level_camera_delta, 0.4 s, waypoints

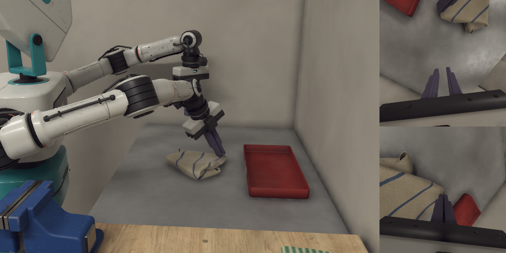R 101 476 1232, 40 87 29, 70 -50 51, 2. L 5 386 1408, 0 100 0, -81 0 -59, 22. Base. Camera 505, 0 30 95, 100 0 0

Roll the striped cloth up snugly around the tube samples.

R500500500500500500520 L500500500 B500500500
